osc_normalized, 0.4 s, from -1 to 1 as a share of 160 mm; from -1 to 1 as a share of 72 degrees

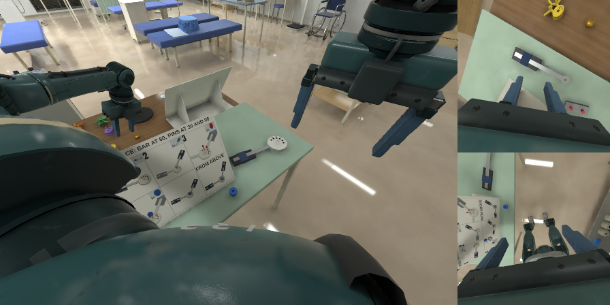R 352 4 465, 0 0 -100, 0 -100 0, 110. L 313 634 209, -28 18 -94, 95 -3 -29, 44. Base. Head 31 49. Camera 96 41 645, 56 34 -75, 52 -85 0

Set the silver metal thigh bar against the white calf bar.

[0.000, 0.000, 0.000, 0.000, 0.000, 0.000, -1.00, 0.029, 0.035, -0.289, -0.024, -0.129, 0.510, 0.20, 0.000, 0.000, 0.000, 0.000, 0.000]
